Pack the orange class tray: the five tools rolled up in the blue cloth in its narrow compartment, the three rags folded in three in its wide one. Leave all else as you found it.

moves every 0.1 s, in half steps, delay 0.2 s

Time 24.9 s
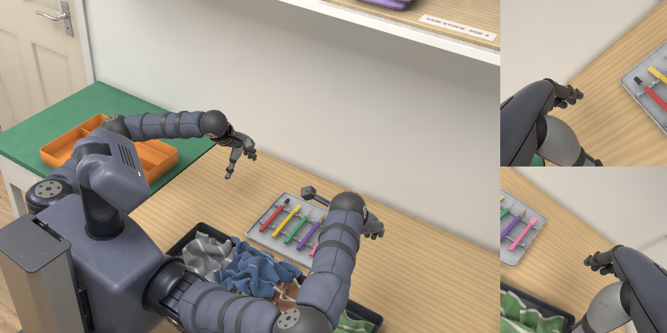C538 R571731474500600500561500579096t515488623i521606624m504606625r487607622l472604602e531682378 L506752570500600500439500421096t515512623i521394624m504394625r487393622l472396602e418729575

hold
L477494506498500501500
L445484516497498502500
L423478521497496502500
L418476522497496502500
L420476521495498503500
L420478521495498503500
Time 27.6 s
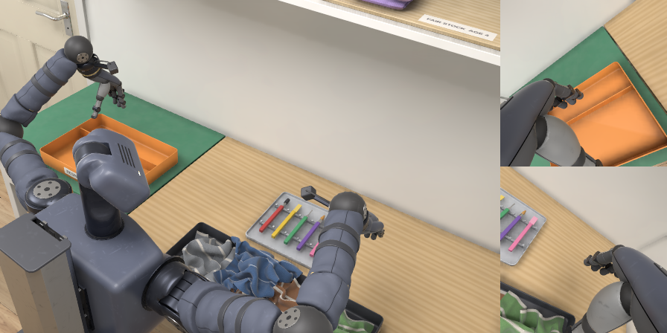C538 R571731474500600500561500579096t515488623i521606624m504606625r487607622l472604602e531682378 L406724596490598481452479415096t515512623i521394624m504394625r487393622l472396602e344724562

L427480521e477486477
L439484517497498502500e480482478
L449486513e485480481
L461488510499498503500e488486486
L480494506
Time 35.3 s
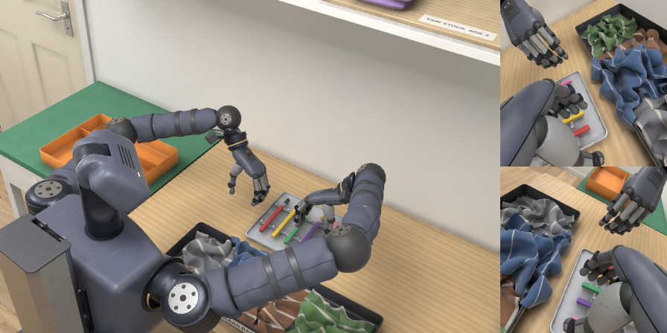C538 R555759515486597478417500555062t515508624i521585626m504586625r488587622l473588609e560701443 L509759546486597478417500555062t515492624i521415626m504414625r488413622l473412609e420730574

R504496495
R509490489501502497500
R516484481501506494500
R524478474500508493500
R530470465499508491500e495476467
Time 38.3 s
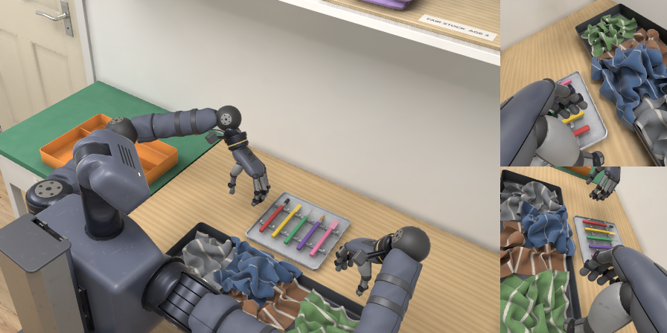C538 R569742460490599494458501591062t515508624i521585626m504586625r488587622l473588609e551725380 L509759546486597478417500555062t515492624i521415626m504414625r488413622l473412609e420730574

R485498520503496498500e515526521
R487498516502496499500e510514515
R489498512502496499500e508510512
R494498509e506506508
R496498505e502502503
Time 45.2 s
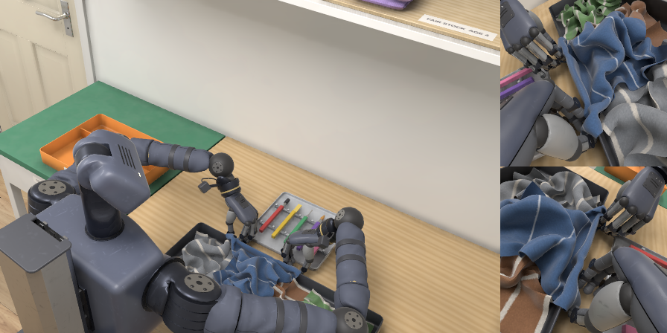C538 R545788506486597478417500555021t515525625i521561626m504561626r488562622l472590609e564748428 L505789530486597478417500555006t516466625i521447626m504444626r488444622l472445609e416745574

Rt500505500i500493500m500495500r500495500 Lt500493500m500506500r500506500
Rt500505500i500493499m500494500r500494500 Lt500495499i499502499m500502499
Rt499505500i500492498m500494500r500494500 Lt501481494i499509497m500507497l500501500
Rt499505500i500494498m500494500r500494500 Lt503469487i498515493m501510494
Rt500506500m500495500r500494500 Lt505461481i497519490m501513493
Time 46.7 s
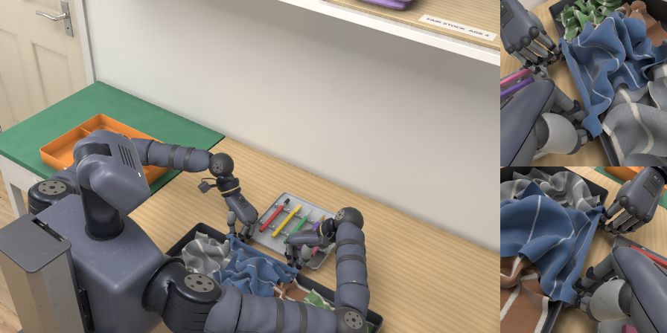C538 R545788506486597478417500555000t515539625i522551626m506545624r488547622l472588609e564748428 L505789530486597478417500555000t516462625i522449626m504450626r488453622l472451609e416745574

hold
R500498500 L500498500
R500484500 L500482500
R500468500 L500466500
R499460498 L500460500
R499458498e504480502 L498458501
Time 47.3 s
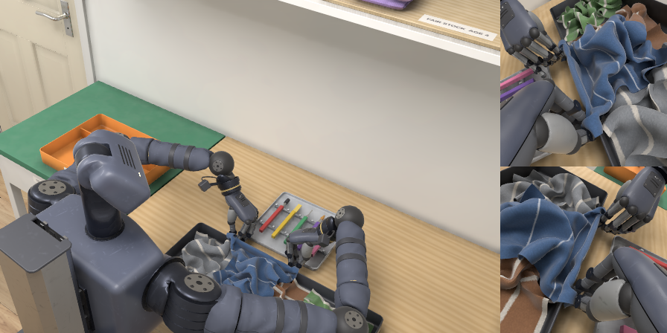C538 R545785506486597478417500555000t515539625i522551626m506545624r488547622l472588610e564747428 L505787530486597478417500555000t516462625i522449626m504450626r488453622l472451609e416744574

R500460500e504478502 L500458500
R500460500 L500458500
R500460500 L500460500
R500460500 L500460500
R500460500 L501460502
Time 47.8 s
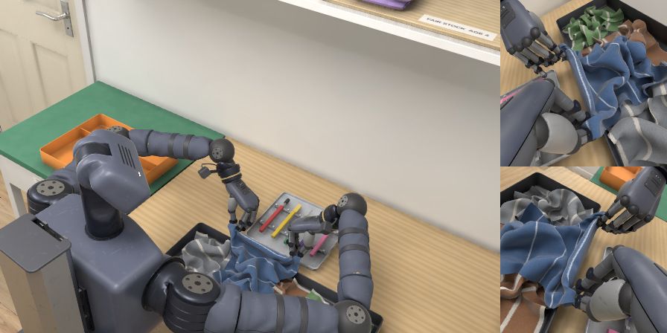C538 R545774506486597479417500555000t515539625i522551626m506545624r488547622l472588610e565743429 L505776531486597478417500555000t516462625i522449626m504450626r488453622l472451609e417739575

R500464500 L501462502
R500478500 L500476500e503482501
hold
hold
L498500501
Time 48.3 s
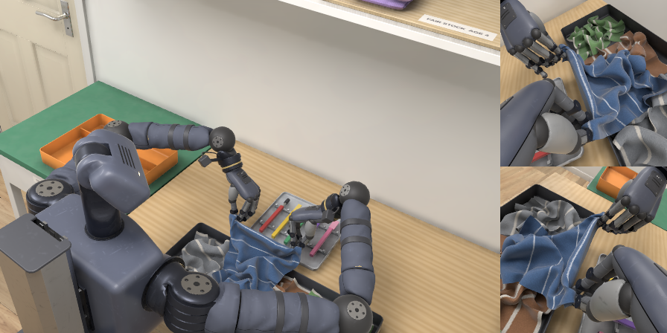C538 R545766506486597479417500555000t515539625i522551626m506545624r488547622l472588610e565740430 L506767531486597478417500555000t516462625i522449626m504450626r488453622l472451609e418734575

hold
hold
L500500500
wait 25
R495472493503500498500 L497472495505500497500
R492446488508500494500 L493446490508500494500
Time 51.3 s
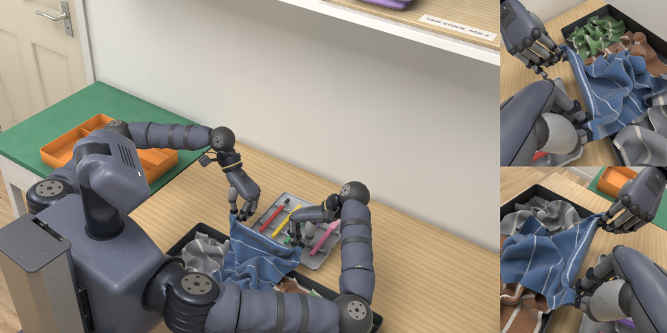C538 R545766506486597478417500555000t515539625i522551626m506544624r488547622l472588610e565740430 L506767531486597478417500555000t516462625i522449626m504450626r488453622l472451609e418733575

R490436485510500493500 L491434487510500493500
R490438485510500493500 L491436487510500493500
R491438487508500494500 L492438488509500496500e499454498
R491438487508500494500 L492436488509500496500e496452498
R491438487510500493500 L491436487510500493500e499456496
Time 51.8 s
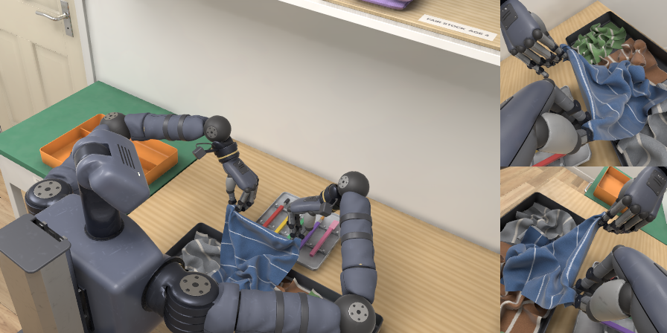C538 R543754503490598485417500555000t515539625i522551626m506544624r488547622l472588610e566736427 L504754529490598485417500555000t516462625i522449626m504450626r488453622l472451609e417726575

R491438487509500496500 L490436490508500494500e497458495
R491434494506500498500 L492434496505500497500m501511494
R493434500e501466519 L494432502e502482496
R493432505 L493432505e504468492
R495432506 L493434505e500458490
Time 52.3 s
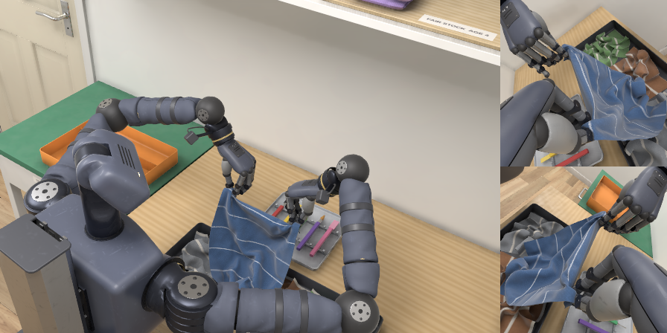C538 R541737500495600493417500555000t515540625i522551626m506544624r488547622l472588610e566729426 L502737526495600493416500555000t516462625i522449626m504450626r488453622l472451609e417714574

R493432505 L495432503e504460488
R494432502 L495432503e507466488
R495432503 L493430505e505464487
R493432505 L493430505
R491432504 L492432503
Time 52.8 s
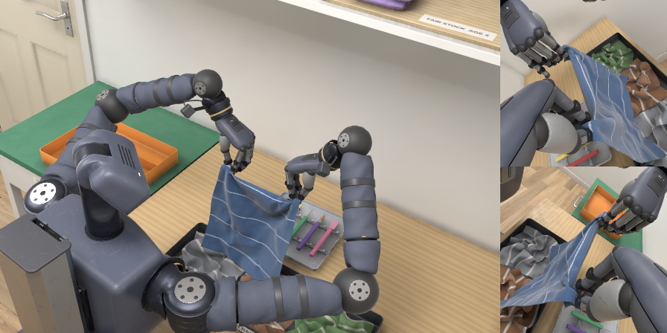C538 R539718501495600493417500555000t515540625i522551626m506544624r488547622l472588610e565720434 L501718527495600493416500555000t516462625i522449626m505450627r488453622l472451609e418705571

R492436503 L495438503
R497460502 L497460502
hold
hold
hold
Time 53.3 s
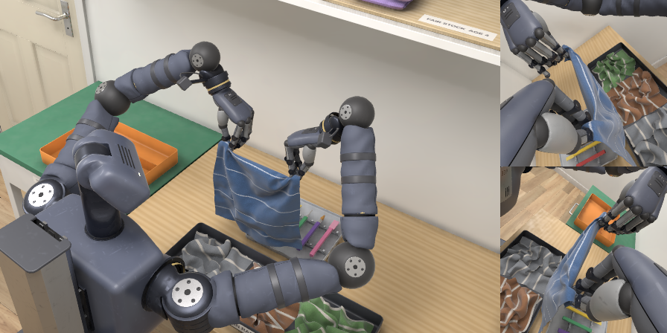C538 R538702502495600493417500555000t515540625i522551626m506544624r488547622l472588610e563710441 L499702528495600493416500555000t516462625i522449626m505450627r488453622l472451609e420697567

hold
hold
hold
hold
hold
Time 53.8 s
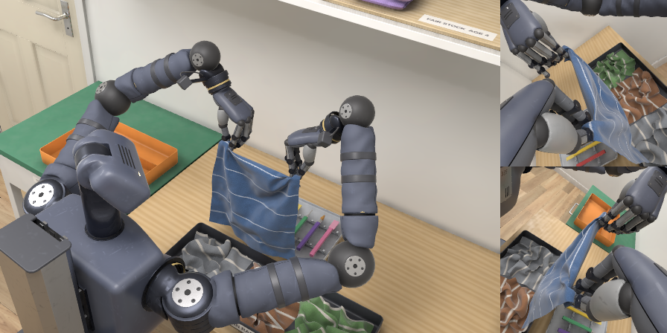C538 R538702502495600493417500555000t515540625i522551626m506544624r488547622l472588610e563710441 L499702528495600493416500555000t516462625i522449626m505450627r488453622l472451609e420697567

hold
hold
hold
hold
hold
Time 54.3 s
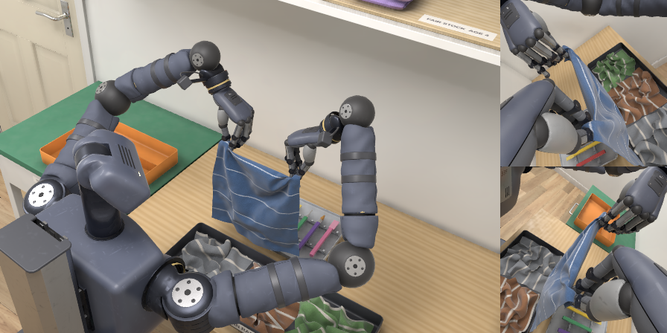C538 R538702503495600493417500555000t515540625i522551626m506544624r488547622l472588610e563710441 L499702528495600493416500555000t516462625i522449626m505450627r488453622l472451609e420697567

hold
hold
hold
hold
hold
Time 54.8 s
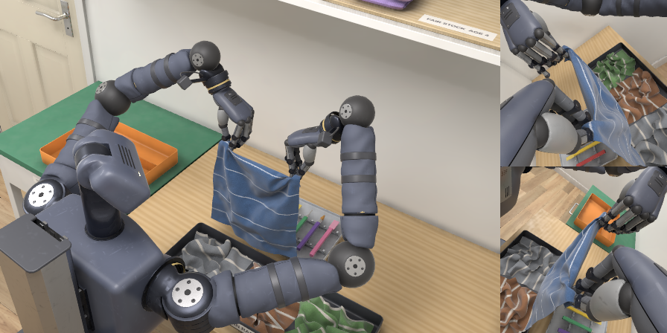C538 R538702503495600493417500555000t515540625i522551626m506544624r488547622l472588610e563710441 L499702528495600493416500555000t516462625i522449626m505450627r488453622l472451609e420697567

hold
hold
hold
hold
hold
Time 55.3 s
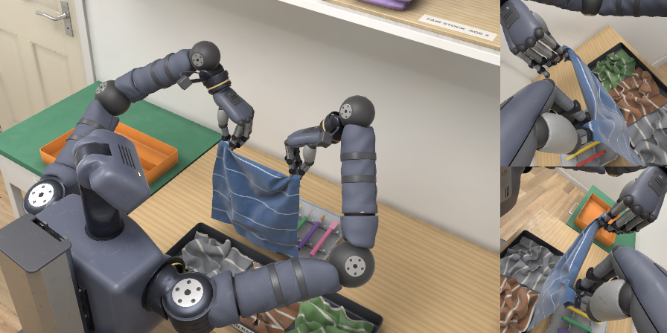C538 R538702503495600493417500555000t515540625i522551626m506544624r488547622l472588610e563710441 L499702528495600493416500555000t516462625i522449626m505450627r488453622l472451609e420697567

hold
R497500502 L497500502
R480500516502500499500 L480500516502500499500
R459502533503500498500 L459502533503500498500
R449502542505500497500 L447504543505500497500e448510519
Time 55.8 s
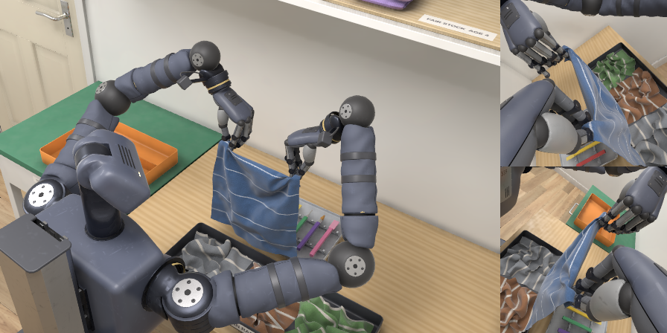C538 R538702503495600493417500555000t515540625i522551626m506544624r488547622l472588610e563710442 L499702529495600493416500555000t516462625i522449626m505450627r488453622l472451609e420697568

R447504543504500495500e492490527 L447504543505500497500e446510517
R451504541505500497500e490488528 L449502539503500498500e450512515
R453502537e489490530 L453502537503502498500e451514514
R451504538503500498500 L452504540504502499500
R451504541505500497500 L451504541504500499500
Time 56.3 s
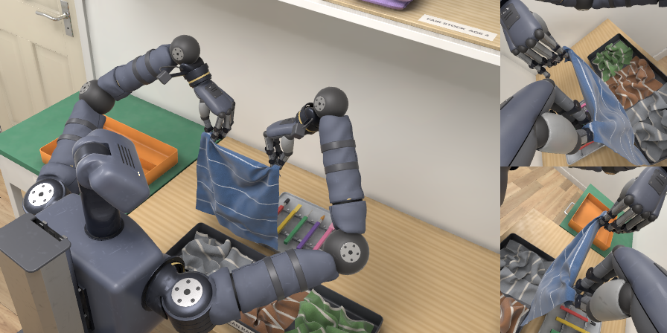C538 R525703513498600496417500555000t515540624i522551626m506544624r488547622l472588610e561709449 L487703539498600497416500555000t516462625i522449626m505450627r488453622l472451609e407700572

R451502541505500497500 L451504541505500497500
R452502540506500498500 L451502541505500497500
R451504538506500498500 L452502540503500498500
R452504540505500497500 L452502540503500498500e452510501
R452504540505500497500 L452504540506500498500
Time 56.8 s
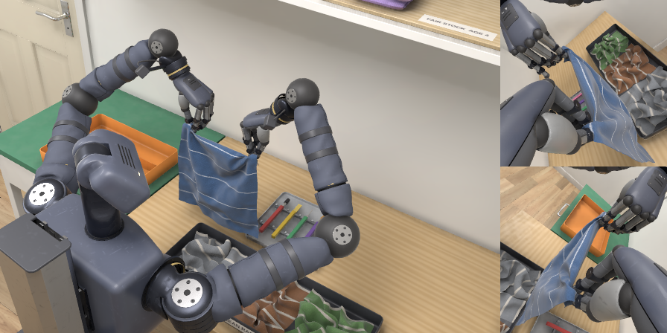C538 R512704524500600500417500555000t515540624i522551626m506544624r488547622l472588610e557707458 L474704550500600501417500555000t516462625i522449626m505450627r488453622l472451609e394704575

R451504541505500497500e478486532 L449504539506500498500
R449504539e477484530 L449504539503500498500
R451502538504500499500 L452504540503500498500
R452502540506500498500 L452504540503500498500
R456504538505500497500 L456502538503500498500
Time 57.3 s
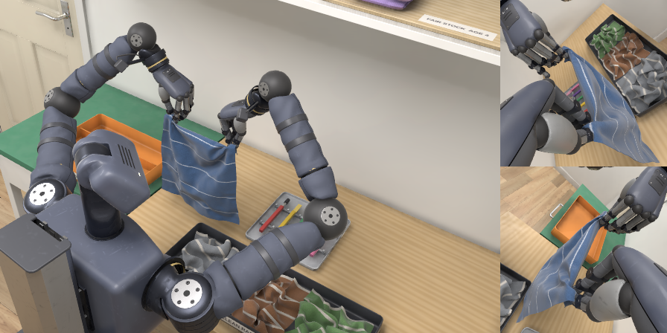C538 R499705535503600504417501555000t515540624i522551626m506544624r488547622l472588610e551703468 L460705561503600505416500555000t516462625i522449626m505450627r488453622l472451609e381708575

R471502522 L473500524
L490500507503500501500
R503500498
hold
hold
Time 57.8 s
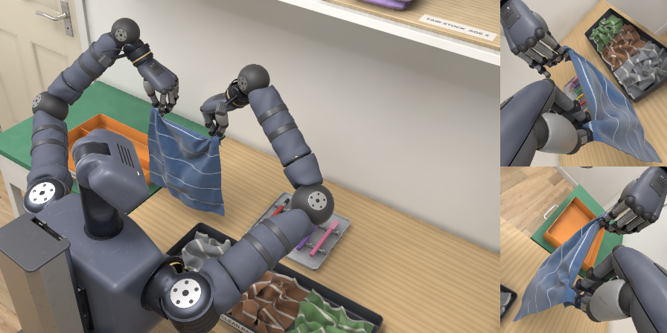C538 R490706543505600507417501555000t515540624i522551626m506544624r488547622l472588610e545701475 L451706569505600507416500555000t516462625i522449626m505450627r488453622l472451609e375711574

hold
R498500501 L498500501
hold
hold
hold
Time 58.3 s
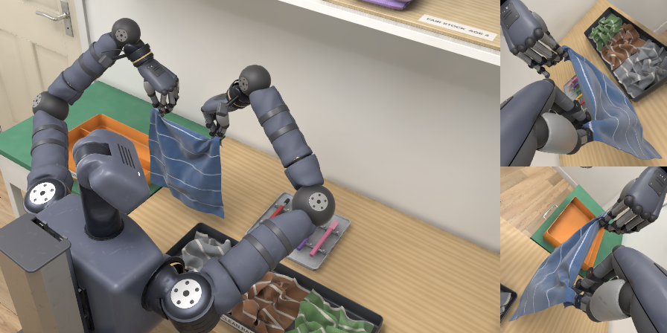C538 R490706543505600507417500555000t515540624i522551626m506544624r488547622l472588610e546702475 L451706569504600508416499555000t516462625i522449626m505450627r488453622l472451609e375711574

hold
hold
hold
hold
hold
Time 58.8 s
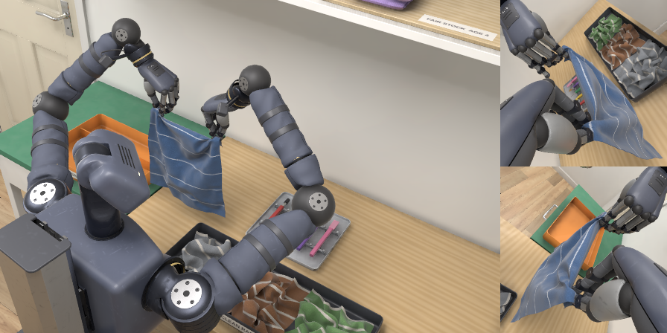C538 R490706543505600507417500555000t515540624i522551626m506544624r488547622l472588610e545702475 L451706569504600508416499555000t516462625i522449626m505450627r488453622l472451609e375711574

hold
hold
R501526502503500498500 L500528500502500496500
R501554502507500495500 L501554502505500497500
R502566503507500495500 L502566506507500495500
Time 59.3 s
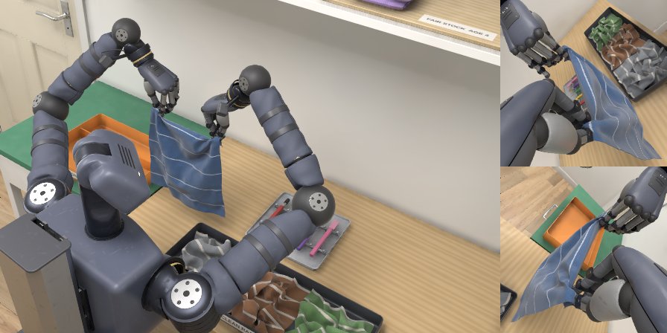C538 R490706543505600507417500555000t515540624i522551626m506544624r488547622l472588610e545702475 L451706569505600508416500555000t516462625i522449626m505450627r488453622l472451609e375711574

R502564503505500497500e521534485 L503564505507500495500e464528493
R502566503505500497500e520532484 L502564503507500495500
R502562503507500495500 L502562503507500495500
R507550510505500497500 L507550510505500497500
R514536520505500497500 L512536521503500498500
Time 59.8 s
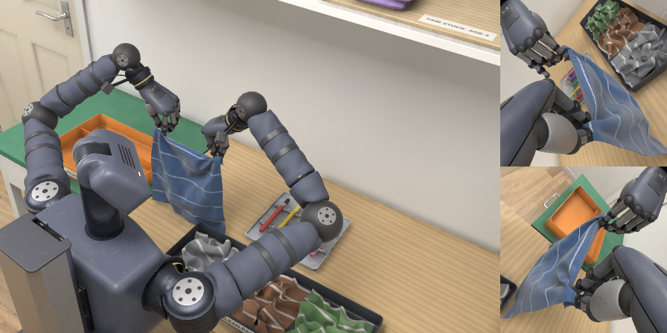C538 R491724544509599513417500555000t515540624i522551626m506544624r488547622l472588610e551710472 L452724570509599514416499555000t516462625i522449626m505450627r488453622l472451609e366719573

R517530525 L517530525503500498500
R519530524503500498500 L516530523505500497500
R516530523506500498500 L516530523505500497500
R516530523506500498500 L516530523503500498500
R519534528505500497500 L519534528505500497500
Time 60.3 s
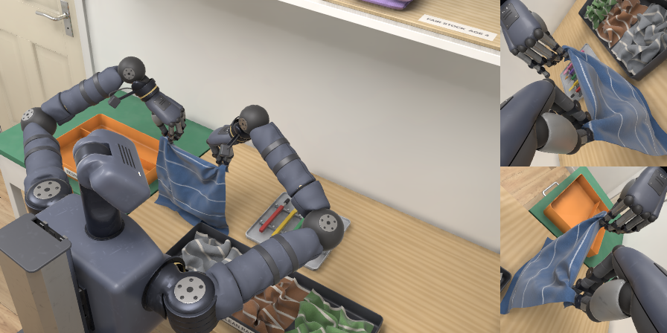C538 R495734550512598517417500555000t515540624i522551626m506544624r488547622l472588610e552717472 L456734576511598518416500555000t516462625i522449626m505450627r488453622l472451609e364724573

R524538535507500495500 L524538535507500495500
R525540536507500495500 L524540539508500494500
R526540538507500495500 L524540539508500494500
R525540536508500494500 L525540536507500495500
R525540536508500494500e498516504 L525540536507500495500e509510503
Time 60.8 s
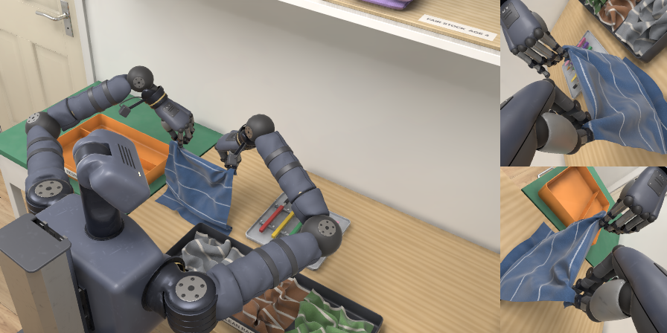C538 R501744559515596522417500555000t515540624i522551626m506544624r488547622l472588610e552723473 L462744585515596523416500555000t516462625i522449626m505450627r488453622l472451609e366728574

R525540536508500494500 L525540536508500494500
R526538538507500495500 L523538537508500494500
R524540539507500495500 L523538537507500495500
R525540536508500494500 L526540538507500495500
R525540536508500494500 L526540538508500494500
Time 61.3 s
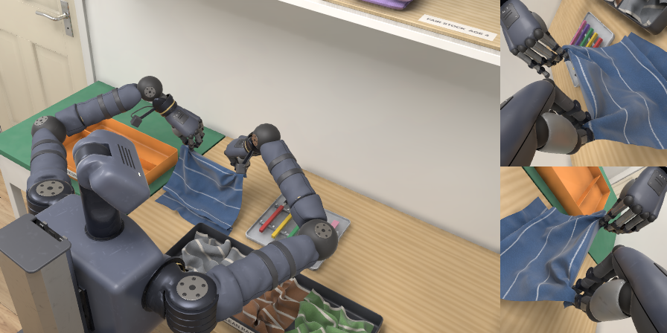C538 R508755570519594529417500555000t515540624i522551626m506544624r488547622l472588610e551729475 L469755596519594529416500555000t516462625i522449626m505450627r488453622l472451609e369732575

R525540536507500495500 L525540536508500494500
R525540536507500495500 L525540536507500495500
R526540538508500494500 L523540537507500495500
R525540536508500494500 L525540536508500494500
R525540536508500494500 L523540537508500494500
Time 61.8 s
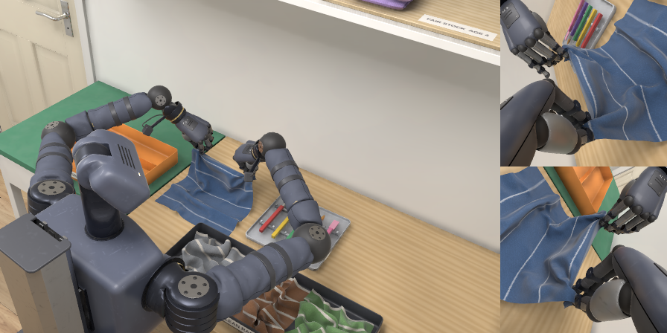C538 R515766580523591535417500555000t515540624i522551626m506544624r488547622l472588610e548735478 L476766606523591535417500555000t516462625i522449626m505450627r488453622l472451609e375737576

R523540537508500497500 L526538538508500494500e524510503
R526540538507500495500 L526540538508500494500e523512501
R526540538508500494500 L525540536508500497500
R525540536508500494500 L523540537508500497500
R525540536508500494500 L524538539508500494500
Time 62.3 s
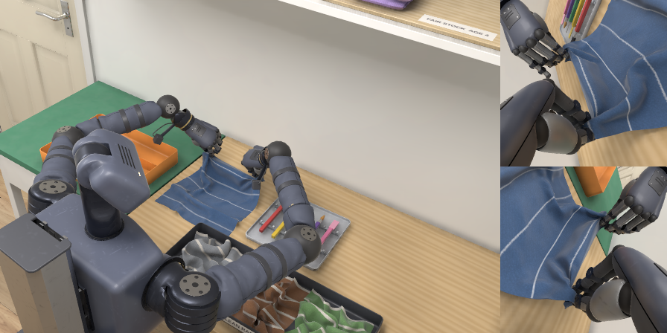C538 R522777591527587541416500555000t515540624i522551626m506544624r488547622l472588610e544741483 L483777617527587541417500555000t516462625i522449626m505450627r488453622l472451609e381741576

R525540536508500494500 L525540536508500494500
R525538536507500495500 L525540536508500494500
R524536535507500495500 L524538535507500495500
R515522521 L515522521
R505508507 L505506507
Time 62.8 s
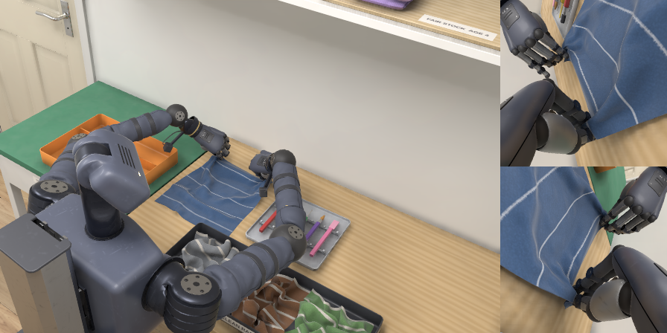C538 R529788601531583546416500555000t515540624i522551626m506544624r488547622l472588610e536747488 L490788627531583547417500555000t516461625i522449626m505450627r488453622l472451609e391748576

hold
hold
hold
hold
hold
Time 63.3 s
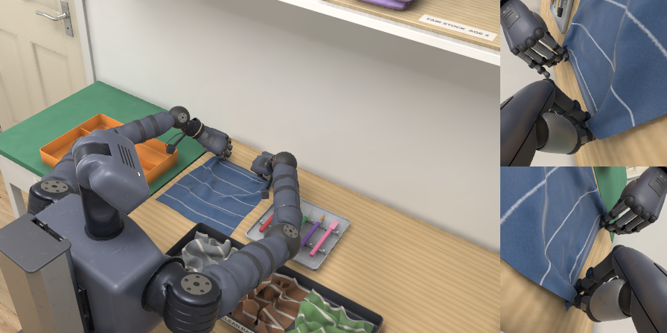C538 R530790603532582548416500555000t515540624i522551626m506544624r488547622l472588610e533748491 L491789629531582548417500555000t516461625i522449626m505451626r488453622l472451609e394749576

R502498499
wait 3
R500500500t503527487i497482492m499496497r499503500 Lt503470485i498518492m500507495r499498500l499497501
Rt501508496i498499499m498509501r498512501l500498500 Lt501490495i499501499m499492500r499489501l498489502
Rt500484500i500520501m498528502r499523501l501491501 Lt500515500i500481501m499478500r499477502l498477501
Rt501475501i500525499m499527502r499527500l501493500 Lt500523500i501477500m500475501r499470501l500476500
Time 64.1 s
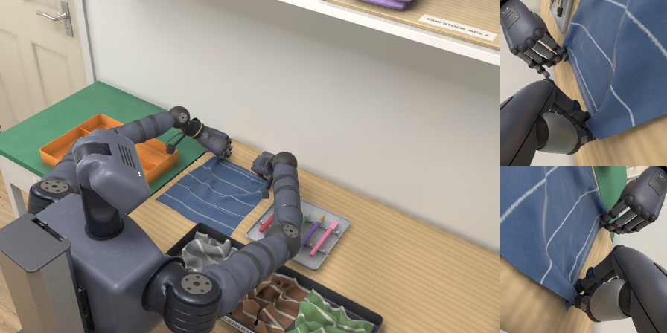C538 R530790603532582548416500555000t515540624i522551626m506544624r488547622l472588610e533748491 L491790629531582547417500555000t515461625i521449626m505451626r488452622l472451609e394749576

Rt501472501i500525498m500519501r499521500l501497499 Lt500527500i500477499m500481499r501480499l502480498
Rt500485500i500513498m500512499r500510499l500501498 Lt500515499m500489499
Ri500504499r501505499l499503499 Lt500505499r501498498l501494499
Ri500500501l500500499
Rt500501500 Lr500499500
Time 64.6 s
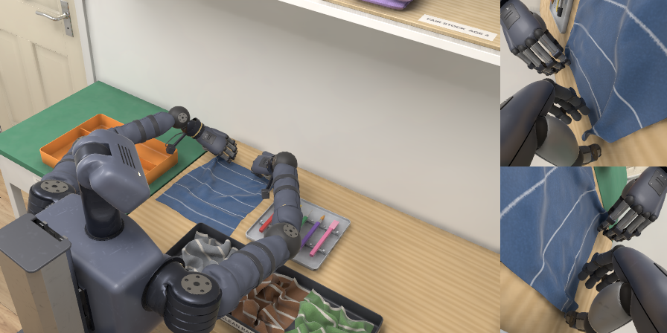C538 R530790603532582548416500555045t515516624i521578625m504573626r486576622l473580610e533748491 L491790629531582547417500555045t515484624i521424626m504425625r487423622l472422609e394749576

hold
Ri500499500
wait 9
R503484498 L498484501
R505466494498500501500e512478497 L494466502498500501500
R507458493e514472495 L491458504
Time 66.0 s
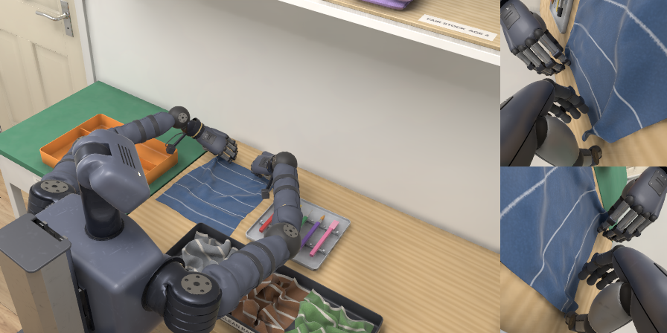C538 R530790603532582548416500555047t515516624i521578626m504578625r487579621l473580609e533748491 L491790629531582547417500555048t515485624i521422625m504422625r487422622l472420609e394749576

R507460493497500502500 L491460504498500501500
R507462493497500502500 L492462503497500502500
R506462491497500502500 L488462501495498503500
R504470471490500507500 L475458485489488502500
R505476451485500510500 L461456471485478503500
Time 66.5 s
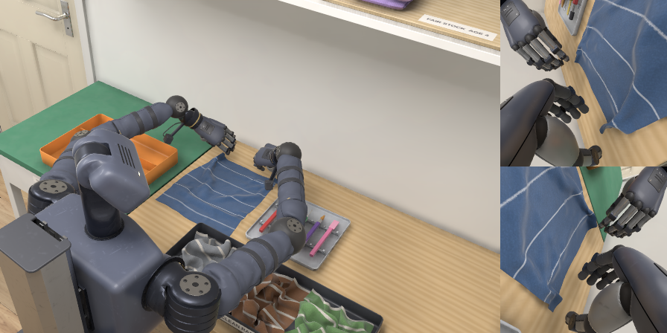C538 R532780602530583546416500555047t515516624i521578626m504578625r487579621l473580609e536742490 L489780630530583546417500555048t515485624i521422625m504422625r487422622l472420609e393744577

R504480442483500511500 L452456462483474504500e440470500
R501482441482500512500 L453456460482474505500
R502484443480500514500 L454456464482474505500
R505482443480500514500 L454456464481474504500
R504482442482500512500 L454456464481474504500
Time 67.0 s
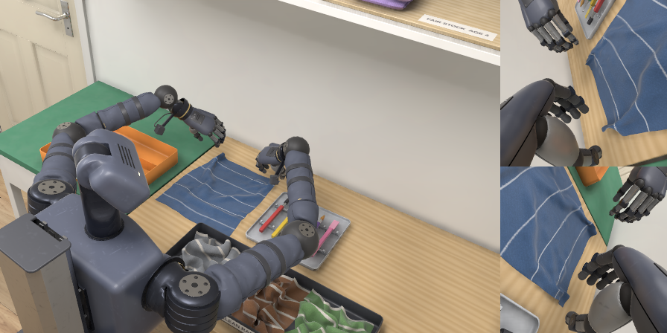C538 R532774589523591535416500555047t515516624i521578626m504578625r487579621l473580609e543739484 L478768622520590539408503539048t515485624i521422625m504422625r487422622l472420609e381738577

R502482443482500512500e524486471 L452456462482474505500
R502482443482500512500 L452456462482474505500
R505482443482500512500 L454456464481472504500
R505484443482500512500 L454458464479472505500
R502484443481500511500 L454458464479474505500
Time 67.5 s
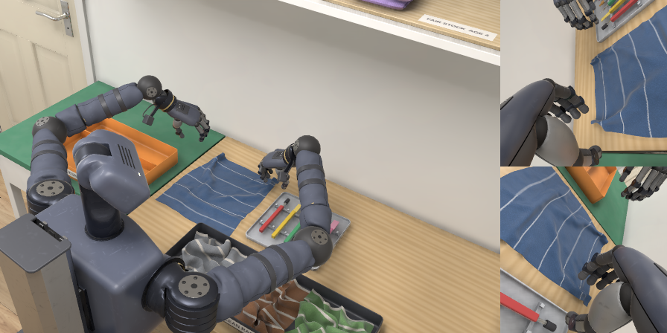C538 R533769573512598519416500555047t515516624i521578626m504578625r487579621l473580609e550736476 L465757612508596527401504514048t515485624i521422625m504422625r487422622l472420609e369732574

R502482443481500511500 L454456464482474505500e468474485
R503484447482500512500 L456460467483476504500
R502490467488500508500 L471474479489486502500
R499498488
L501500502498500501500
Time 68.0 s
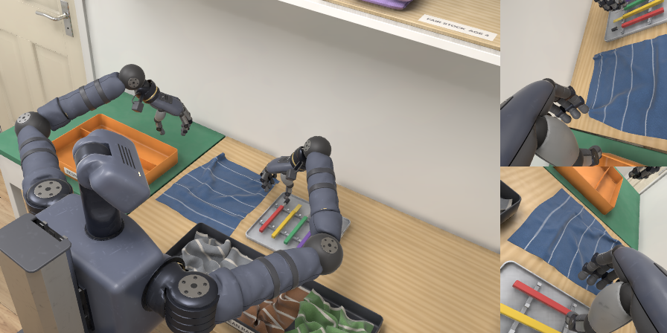C538 R533765557501600502416500555047t515516624i521578626m504578625r487579621l473580609e554735469 L452745602500599511401501489048t515485624i521422625m504422625r487422622l472420609e359726571

hold
R500504500t500504500i500495500m500496500r500496500l500495500
R498524501t500505500i500494500r500495500
R498546504500502500500i500494500m500496500l500495500
R498558504t500504500i500496500m500496500r500495500l500496500
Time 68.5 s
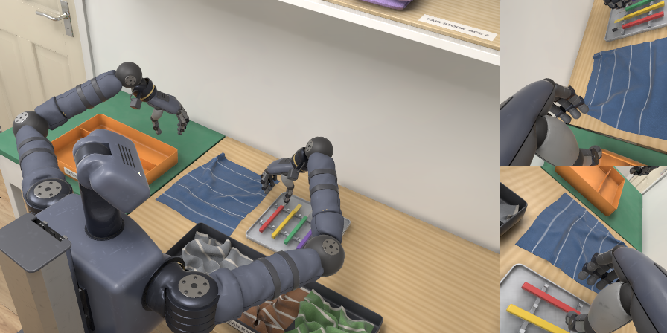C538 R533765555500600500416500555046t515517624i521577626m504577625r487578621l473579609e555735469 L451744601499600509401500487048t515485624i521422625m504422625r487422622l472420609e359726570

R496558505t500501500i500499500m500499500
R495556503t500506499i500496499m500499500e498522497
R495554503t500502500i500499500m500498500
R498544501t500505499i500496499m500499500
R500532500t500499500i500501500m500498500
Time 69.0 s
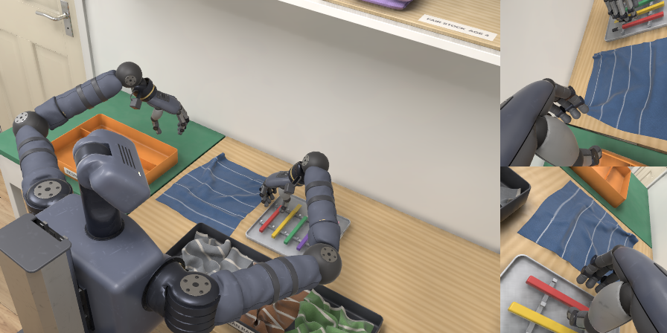C538 R532779556500600500417500556034t515522624i521570625m504573625r487571621l473573609e554742468 L451744601499600509401500487048t515485624i521422625m504422625r487422622l472420609e359726570

R500526500
R500522500t500498501
R500514500
hold
hold
